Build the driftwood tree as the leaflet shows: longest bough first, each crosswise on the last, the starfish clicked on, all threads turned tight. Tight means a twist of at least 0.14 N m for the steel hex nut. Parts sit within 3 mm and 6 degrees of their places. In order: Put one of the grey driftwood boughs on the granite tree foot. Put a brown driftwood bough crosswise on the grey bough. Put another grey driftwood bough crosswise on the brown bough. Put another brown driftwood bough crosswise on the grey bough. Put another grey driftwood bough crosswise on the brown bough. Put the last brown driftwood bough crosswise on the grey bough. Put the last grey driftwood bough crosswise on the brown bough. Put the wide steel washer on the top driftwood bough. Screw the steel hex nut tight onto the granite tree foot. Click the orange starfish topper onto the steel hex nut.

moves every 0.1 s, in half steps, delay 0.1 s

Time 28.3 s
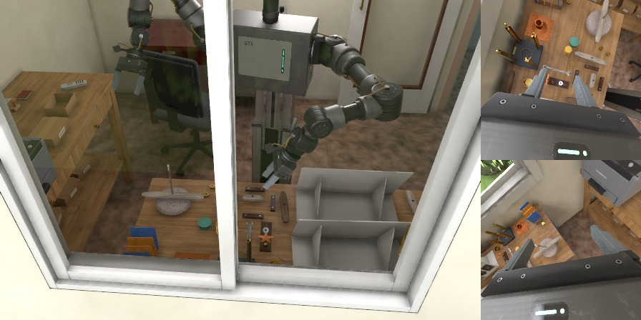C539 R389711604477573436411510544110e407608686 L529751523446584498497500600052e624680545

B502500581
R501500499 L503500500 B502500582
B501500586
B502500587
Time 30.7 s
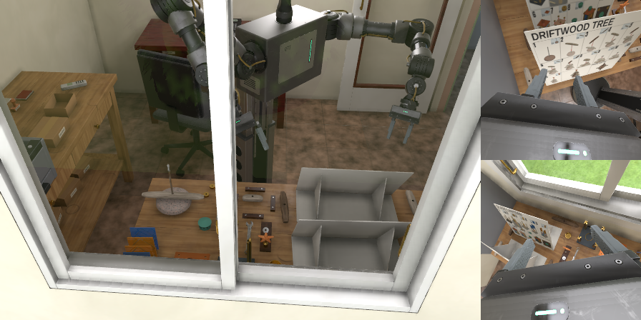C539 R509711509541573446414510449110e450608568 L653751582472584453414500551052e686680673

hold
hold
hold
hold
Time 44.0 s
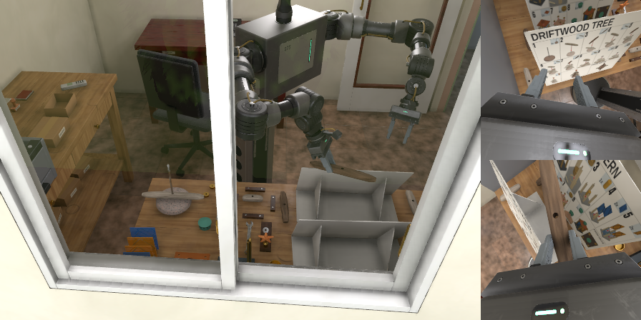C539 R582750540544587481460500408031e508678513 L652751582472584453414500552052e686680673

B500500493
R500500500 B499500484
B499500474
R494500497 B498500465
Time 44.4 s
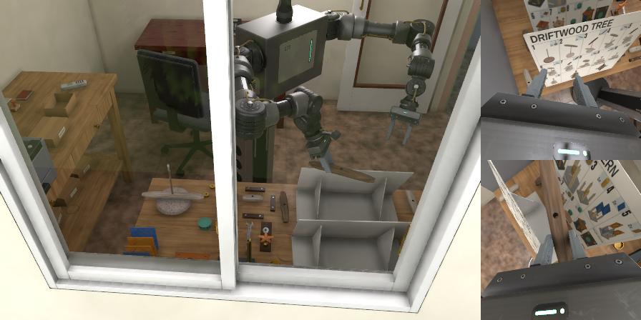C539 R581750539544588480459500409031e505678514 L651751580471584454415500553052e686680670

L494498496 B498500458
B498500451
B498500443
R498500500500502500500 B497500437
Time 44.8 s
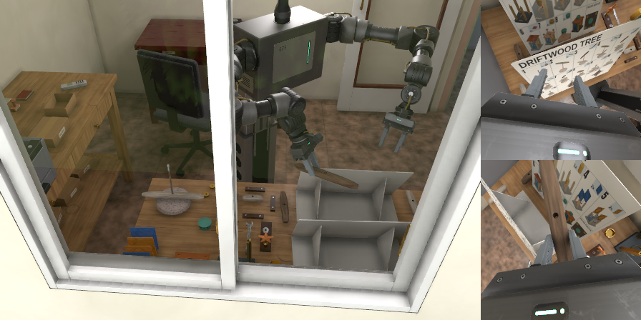C539 R562750534541587474447500415031e480678521 L637751565465584458423500564052e684680647

B497500430
B497500427
B497500423
L498500500 B496500419
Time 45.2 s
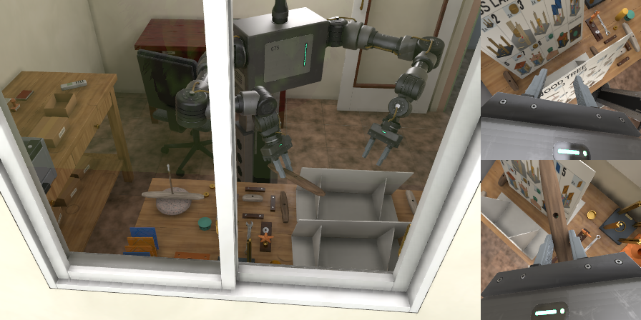C539 R534750532534588466430500429031e451678537 L614751547457584466438500579052e676680617

B496500415
B496500414
R499498503 B496500413
B496500414
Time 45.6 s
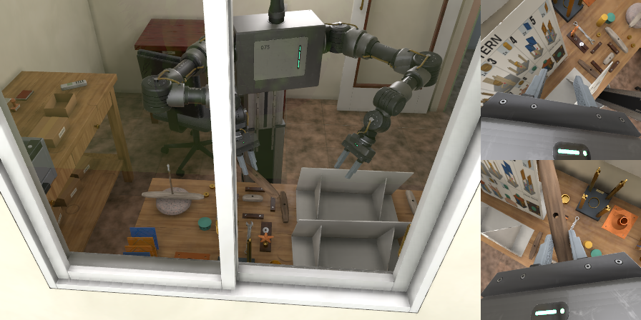C539 R501750538525588459415500448031e421678563 L582751532450584478459500591052e659680584

B496500416
B497500418
B497500421
B497500424
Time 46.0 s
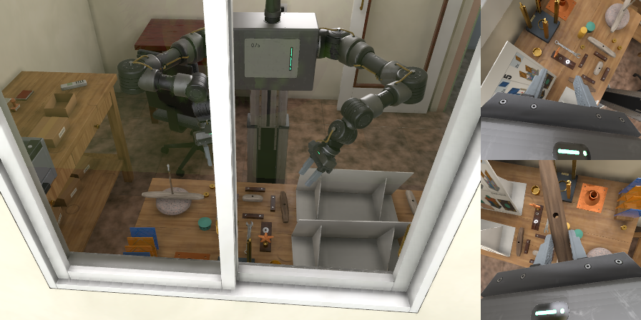C539 R473750549516588454406500467031e404678586 L552751526447584489479500598052e642680564

B496500428
B497500435
B497500441
R503498500 B498500449
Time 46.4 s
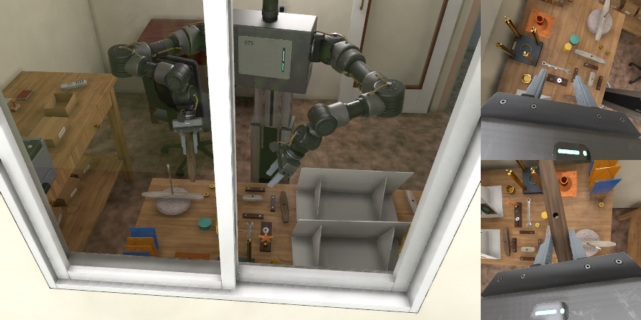C539 R447750567505587452401500490031e387678622 L518751527446584501503500600052e612680541

B498500456
L504500498 B498500464
B498500473
R503500499 L504500500 B499500481
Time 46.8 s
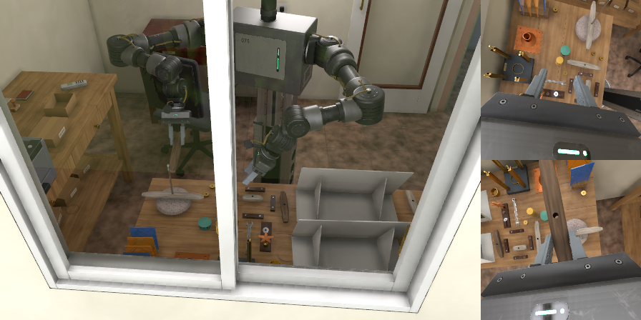C539 R436750579499588452400500502031e383678639 L502751530446584508515500599052e598680534

B500500490
R504500497 L504500500
R504500497500498500500
hold
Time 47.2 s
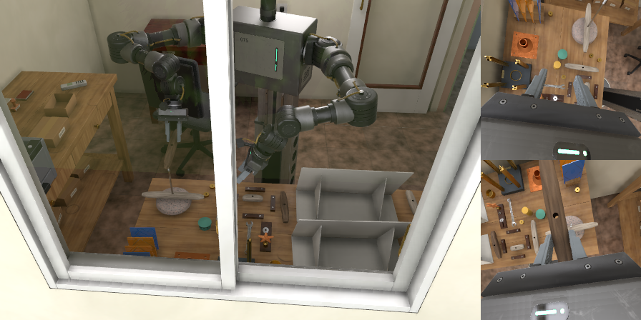C539 R434750582498587452400500505031e383678642 L498751532446584509517500598052e596680533

hold
hold
hold
hold
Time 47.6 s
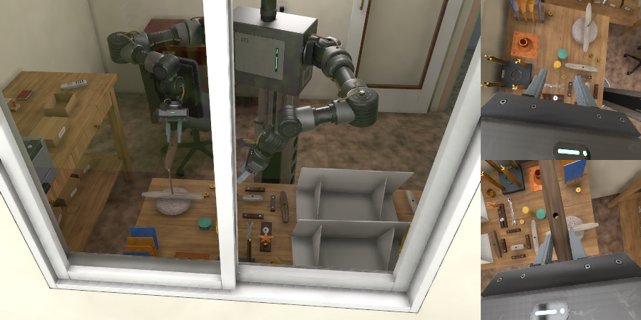C539 R434750582498588452400500504031e383678642 L499751532446584509517500599052e596680533

hold
R498522504
R495544506500502500500
R490568511
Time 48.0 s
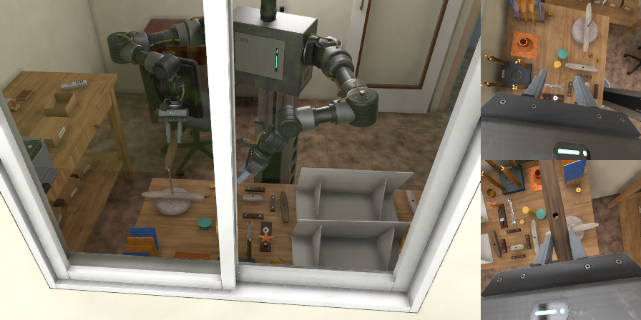C539 R434752582498588452400500504031e382681642 L499751531446584509517500599052e596680533

R490576511500504500500
R494570508
R498552504
R499528502
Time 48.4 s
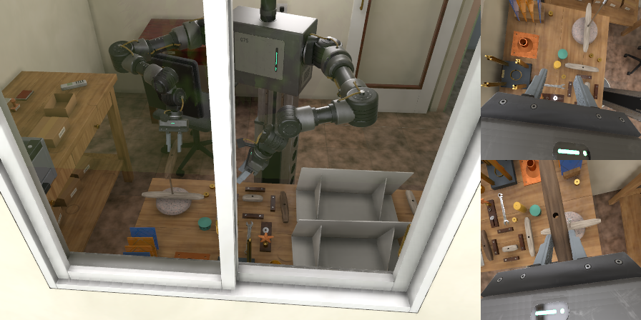C539 R433766583497588452400500506031e382692645 L498751532446584509517500599052e596680533

hold
hold
hold
hold
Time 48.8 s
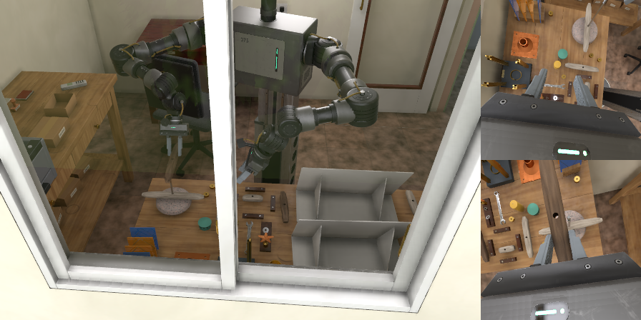C539 R432768583497588452400500506031e382693646 L499751532446584509517500599052e596680533

R497500501
R495500502
R490502502
R490502502
R488502501
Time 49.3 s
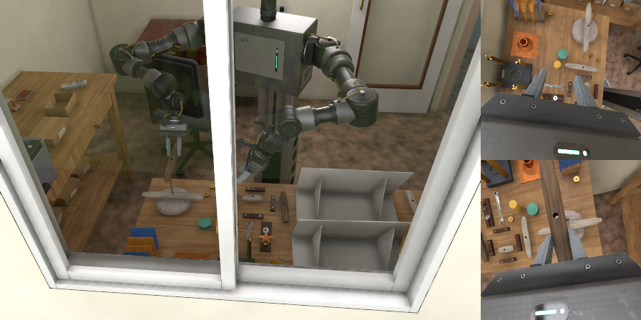C539 R431769583497588452400500506031e381694648 L499751531446584509517500599052e596680533

R488502501
R488502501
R490502502
R490502502
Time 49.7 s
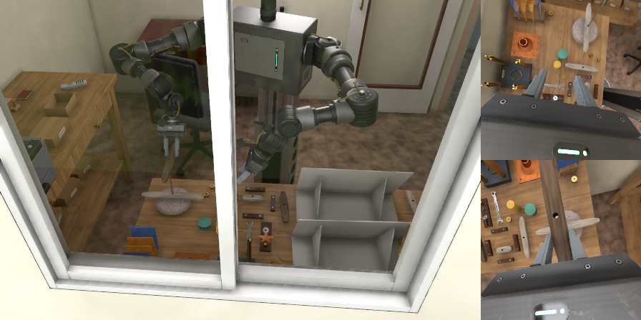C539 R429769584497588452400500506031e380694650 L499751531446584509517500599052e596680533

R490502502
R491504500
R496508500
R499512502
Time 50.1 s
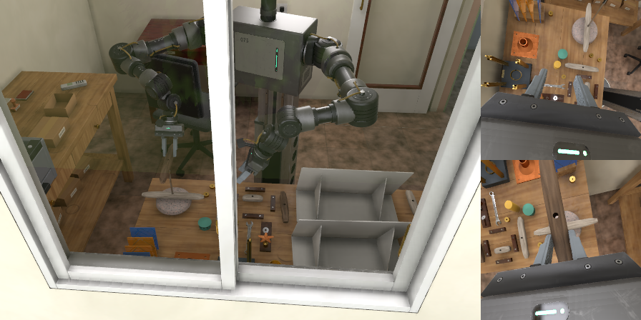C539 R427770584497588452400500506031e380694652 L499751532446584509517500599052e596680533

R499512502
R499508502
R500504500
hold
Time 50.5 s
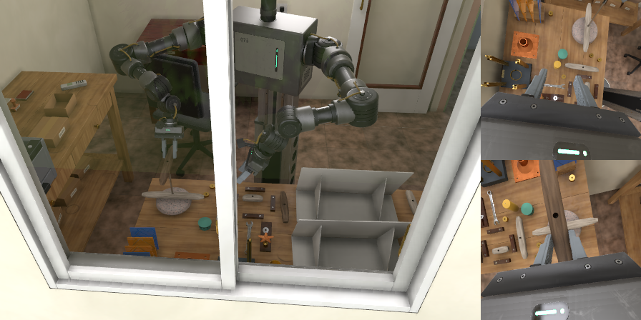C539 R427772584497588452400500506031e380696652 L499751531446584509517500599052e596680533

hold
hold
R500520500
R500544500e503528508
R499570502e505542512
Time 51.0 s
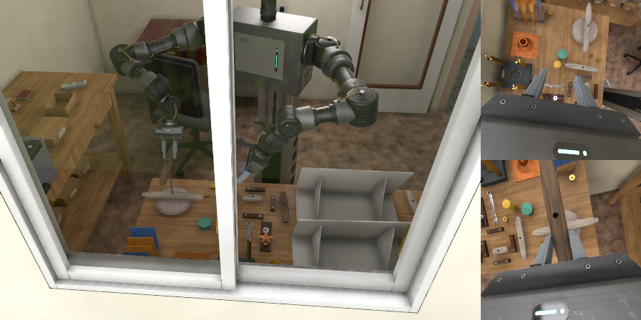C539 R427775584497588452400500506031e380699653 L499751531446584509517500599052e596680533

R500578500
R502584501
R502584501
R502584501
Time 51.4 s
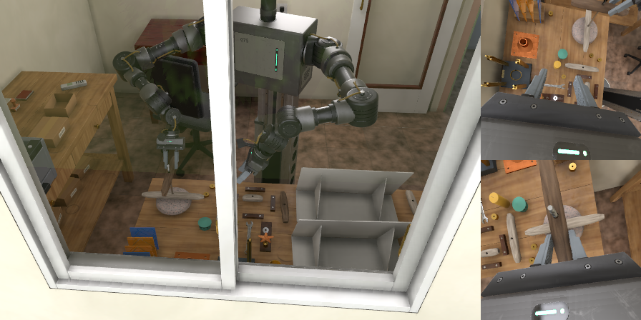C539 R427789584497588452400500506031e381706654 L499751531446584509517500599052e596680533

R500582500
R499572502
R499560502
R502544501
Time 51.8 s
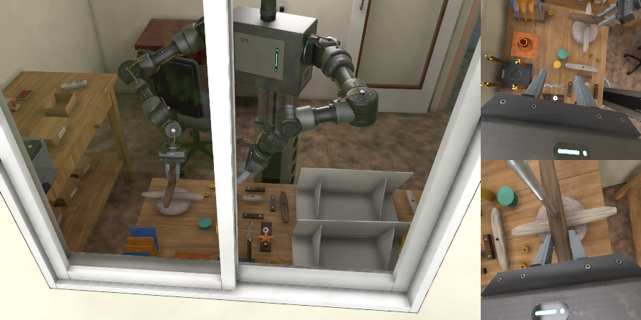C539 R427805584497588452400500506031e384716657 L499751532446584509517500599052e596680533

R503528499
R502512501
hold
hold
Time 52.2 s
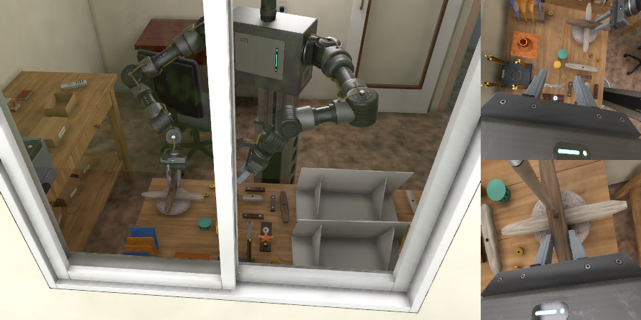C539 R427811584497588452400500506031e386721657 L499751531446584509517500599052e596680533

R500500500500500500521
hold
hold
hold
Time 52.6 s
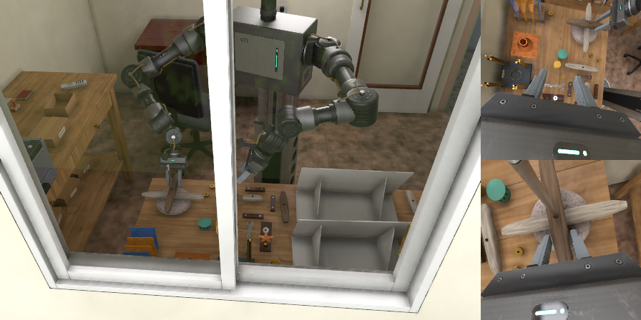C539 R427811584497588452400500506051e386721657 L499751531446584509517500599052e596680533

R501496503
R505476512
R514454521
R544442520e494476486
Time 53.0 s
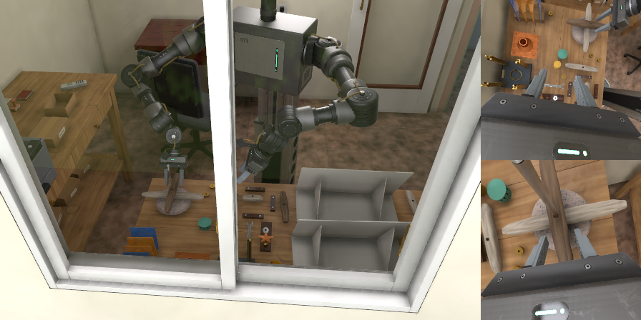C539 R428809585497588452400500506052e385719658 L499751531446584509517500599052e596680533

R577444513500502500496e510488454
R601458500500504500500e534504421
R613474491502504501494
R615496487
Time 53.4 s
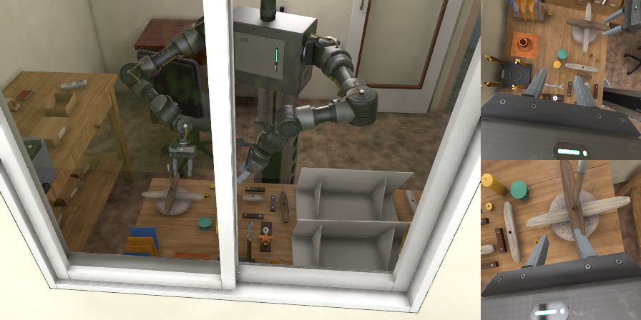C539 R443799587497587452400500507046e390718646 L499751532446584509517500599052e596680533

R616514485503504499500
R609534489
R607548490500504500496
R598560492
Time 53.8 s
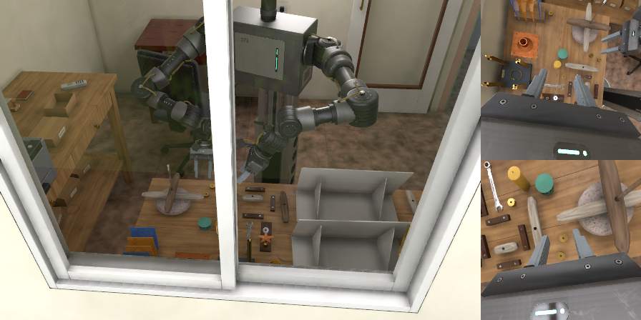C539 R462801585496588453400500509046e403725632 L499751531446584509517500599052e596680533

R590564492502502501500e583550466
R561558495e557532480
R536550496e532518490
R512532499
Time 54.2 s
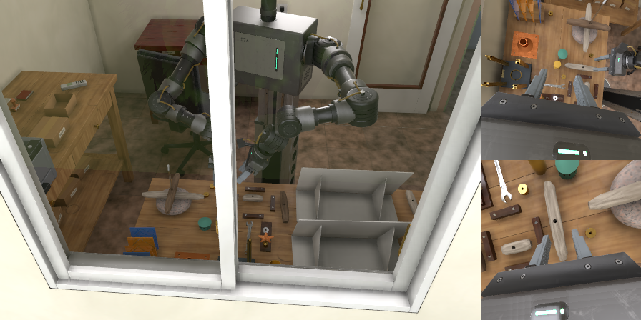C539 R480814583494588454401499511042e420736625 L499751531446584509517500599052e596680533

R502512501498500499500
hold
hold
hold
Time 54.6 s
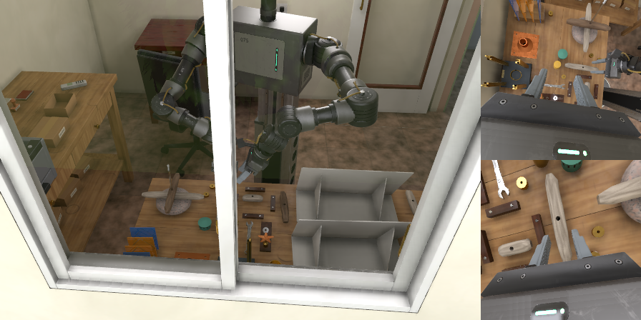C539 R481817583495588453401500511042e421736625 L499751532446584509517500599052e596680533

R502514501
R502528501
R501536503
R500534500501500498497
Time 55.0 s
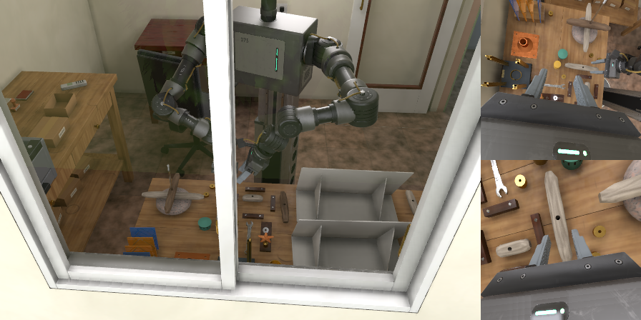C539 R481820583495588453401500511042e421736625 L499751531446584509517500599052e596680533

R501534503
R500530500500500500500
R502520501
hold
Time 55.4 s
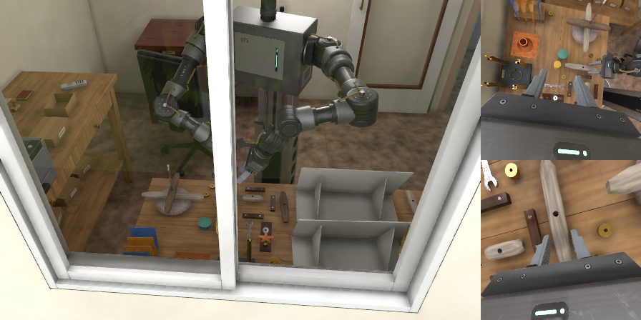C539 R481827583495588453401500511039e423737624 L499751531446584509517500599052e596680533

hold
R499500502500500500461
hold
hold
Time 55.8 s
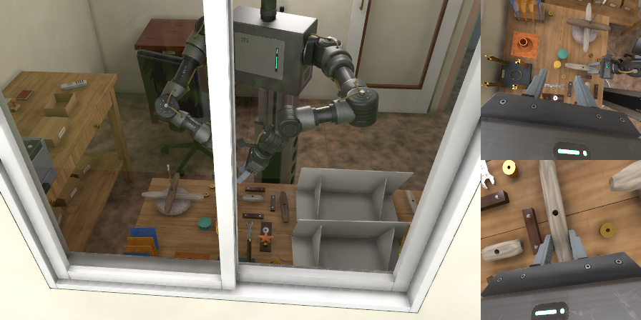C539 R481828583495588453401500511030e423737624 L499751531446584509517500599052e596680533

hold
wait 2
R500476500 L526498493500492500500
R500452500500502500500 L553498485500484500500
R500430500500510500500 L581496479500476500500
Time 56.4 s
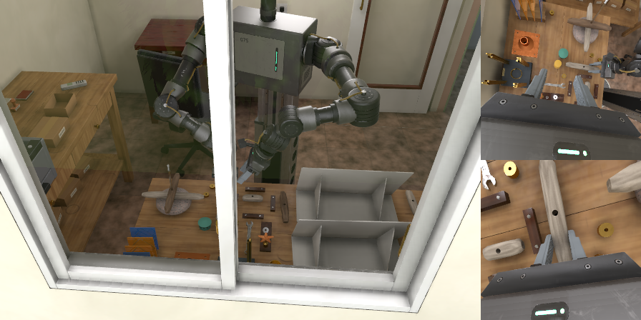C539 R481825583495588453401500511029e423737624 L501751531446584507514500599052e597680533

R502424501500518500500e515522510 L592496475500474500500
R499426502500522500500e535520493 L586496477500476500500
R505436498500520500500e550476442 L568498481501482498500
R500448496500518500500e555410393 L553500485501486498500
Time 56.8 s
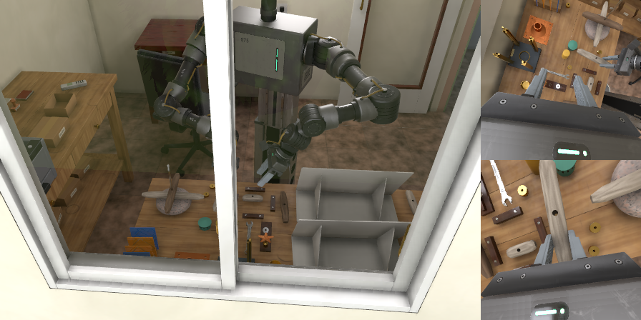C539 R482809584490588454403502523029e426738623 L519750526446584498496500600052e616680538

R492450494501518503500e560374376 L548500484501488498500
R486450497503520504500e565368392 L553500485500486500500
R482428495502528501500e575350403 L577498481500480500500
R471408492501536503500e568334416 L600496480500474500500
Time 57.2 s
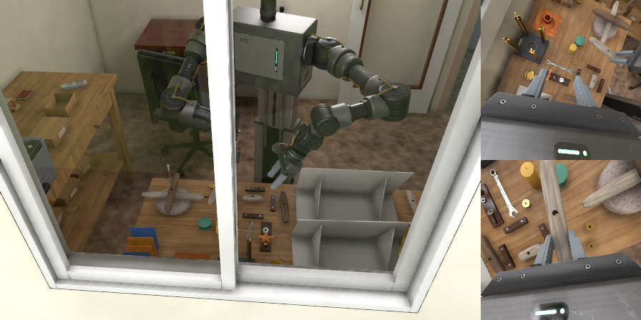C539 R479798582484588456407502537029e437712601 L531750522447584493486500599052e627680542

R457396487501542503500e554332440 L616496476500472500500
R446398483501542503500e534336464 L617496475501470498500
R433402477502540501500e515336483 L615498474501468498500
R424408472502538501500e495342502 L614500475501466498500
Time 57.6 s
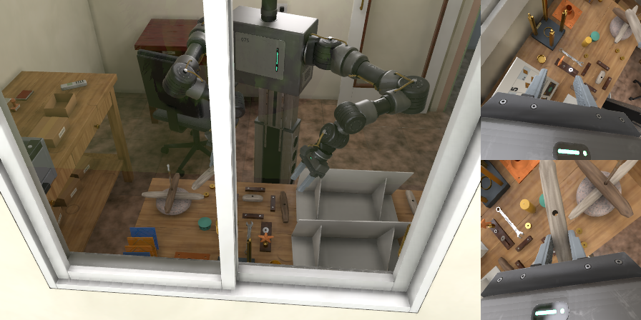C539 R470779579472588462420501560029e444680593 L554749517450585482466499594052e644679554

R421420470503540499500e477378515 L615500478501464498500
R424436472500540500500 L618500480501464498500
R439458478500542500500 L620500481501462498500
R455476486500540500500e496470507 L619502483501462498500
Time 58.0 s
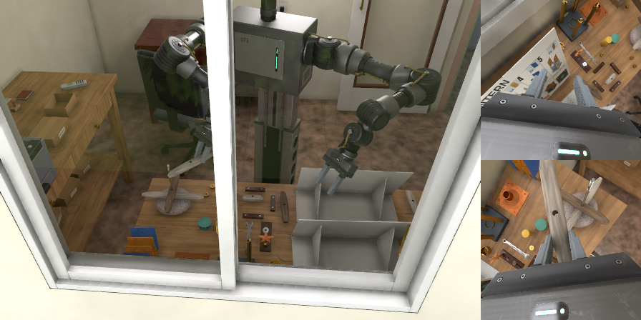C539 R455766574463588471439500579029e438662596 L577749513456585471444499583052e657680567

R467490490500542500500e515472501 L620504485501460498500
R469492491500540500500e513482500 L618504489501460498500
R469494491500540500500 L614504493499460497500
R464496491500540500500 L604504495499462497500
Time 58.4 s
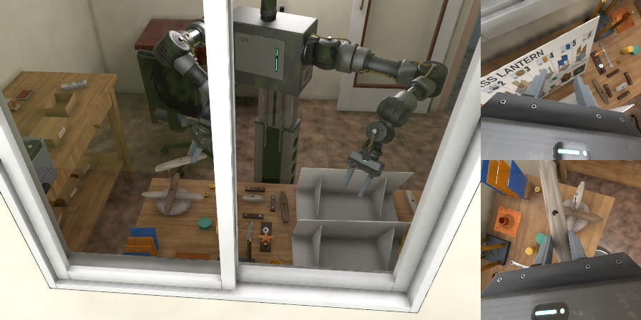C539 R449764572457588483464500593029e440659596 L601750510466585461423500564052e666680580

R461502489500540500500 L582504497501470498500
R457504487499540502500 L562502498500478500500
R461506489499540502500 L532502499500488500500
R469510491500538500500 L513502500
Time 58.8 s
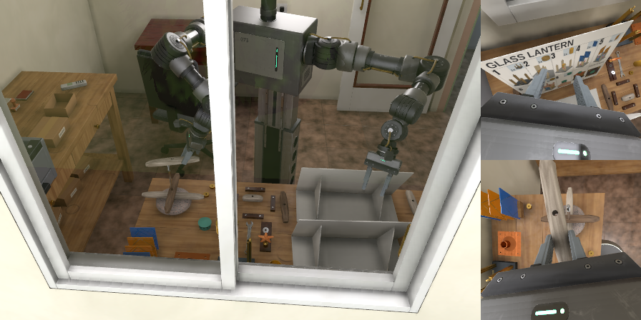C539 R442765570453588494488500599029e438661596 L613751510473586456414500551052e670680587

R479518493500528500500
R485524494500516500500
R492518498
hold
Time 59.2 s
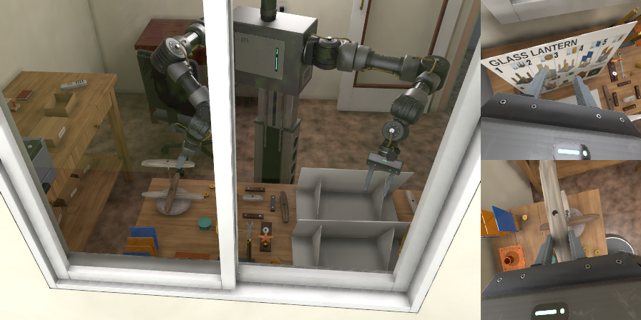C539 R438769569453588502505500600029e437666596 L614751509474586456414500551052e670680587

L500498500
hold
hold
R499500502
R496502507
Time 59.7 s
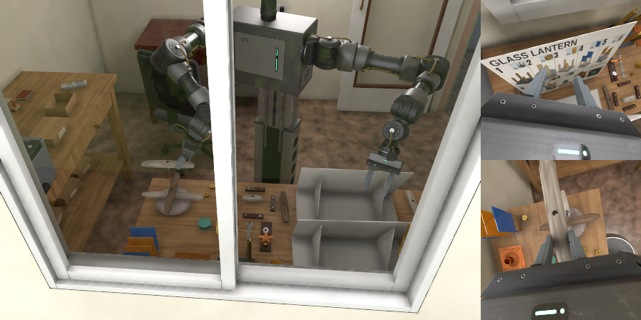C539 R438769569453588502505500600029e437666596 L614751509474586456414500551052e670680587

R497502510
R498502512
R498502512
R496502512
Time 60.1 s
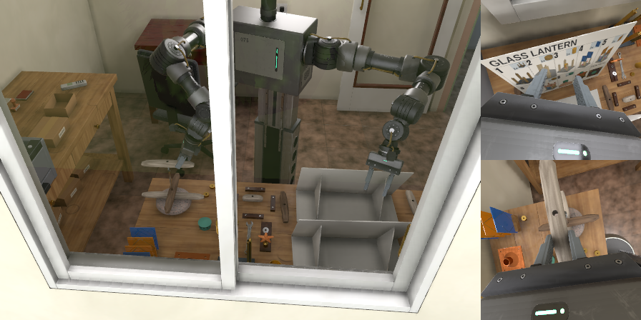C539 R438769570453588502505500600029e436666596 L614751509474586456414500551052e670680587

R496502512500502500500
R496502512
R497502510
R497504510
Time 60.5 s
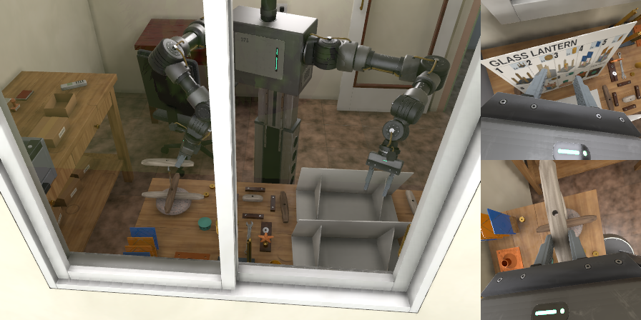C539 R437770573453588502506500600029e434666596 L614751509474586456414500551052e670680587

R498506508
R499510506
R501510503
R500510500
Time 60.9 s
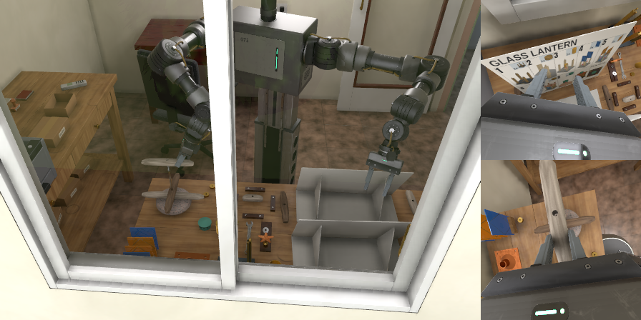C539 R437771574453588503506500600029e434668596 L614751509474586456414500551052e670680587

R500508500
hold
R500502500
R500500500
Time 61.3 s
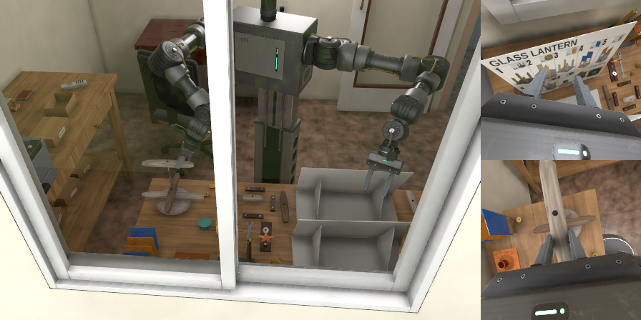C539 R437773574453588502506500600029e434669596 L614751509474586456414500551052e670680587

hold
R500504500
R500524500e509514496
R500548500
R499572502
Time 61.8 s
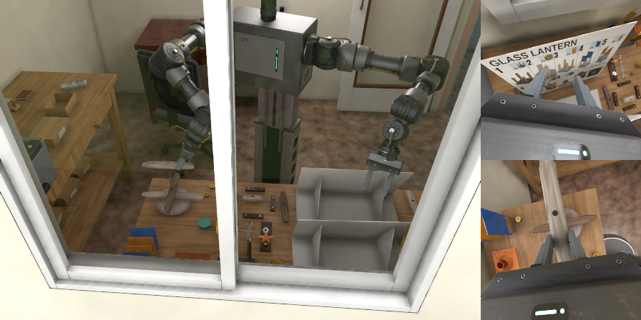C539 R437777574453588503506500600029e435672596 L614751509474586456414500551052e670680587

R500584500
R500590500
R500588500
R499580502e506580505
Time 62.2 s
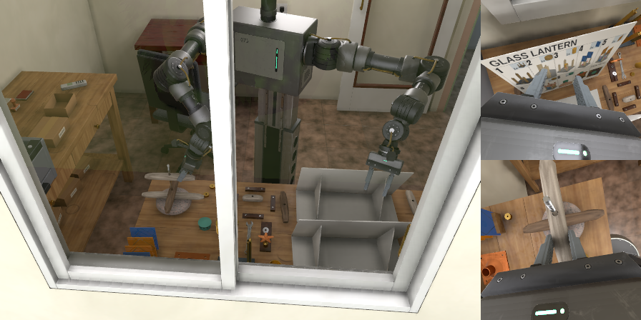C539 R437795574453588503506500600029e438687595 L614751509474586456414500551052e670680587

R500568500e505570507
R499550502e503552508
R500532500e498534508
hold
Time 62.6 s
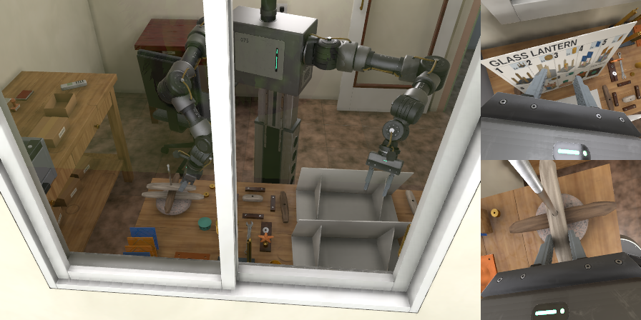C539 R437805574453588503506500600029e438698596 L614751509474586456414500551052e670680587

R500504500
hold
hold
R499500502500500500522
hold
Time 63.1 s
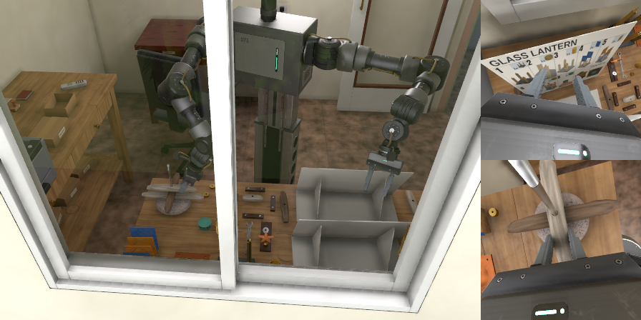C539 R437806574453588502506500600029e438699597 L614751509474586456414500551052e670680587

hold
hold
hold
hold
R510488498
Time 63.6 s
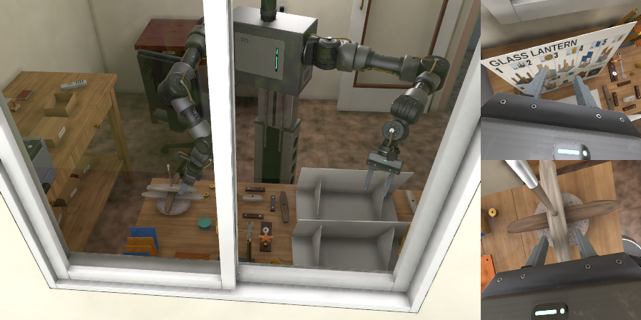C539 R437806574453588502506500600051e438699597 L614751509474586456414500551052e670680587

R524466497
R540452492500492500500
R550452485501480503500
R556464479500470504500
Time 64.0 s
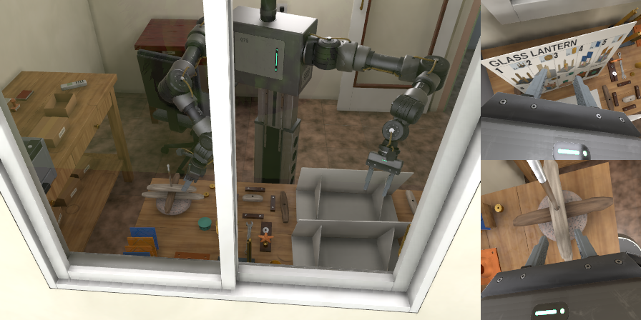C539 R443798572453588500500500600051e441693595 L614751509474586456414500551052e670680587

R558476476500464504500
R557486473498460504497
R554490474498458504500
R550494476498460504500
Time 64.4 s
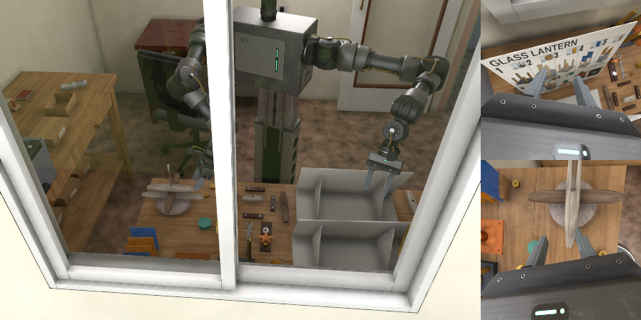C539 R454795567452587486474501596048e450691592 L614751509474586456414500551052e670680587

R550498481500460504500
R554502483498460504500e526510498
R556506484499460502500e518518500
R558510487499460502497e520524501
